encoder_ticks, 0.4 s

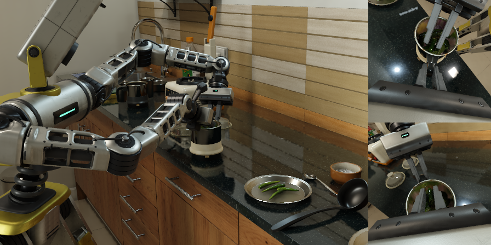R joints 74 -24 -75 64 -119 44 6, 396 366 104, 17 83 -53, 98 -21 0, 20. L joints -29 110 12 78 -33 85 -104, 392 434 89, -1 -59 -81, -100 2 0, 14. Torso joints 389. Camera 780 -1017 545, -31 91 -29, 95 31 -4
2885,1779,1196,2772,691,2551,2122,20,1722,3295,2190,2935,1669,3011,861,14,389

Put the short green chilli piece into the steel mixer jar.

2905,1783,1211,2788,698,2571,2132,26,1722,3295,2190,2935,1669,3010,862,10,389
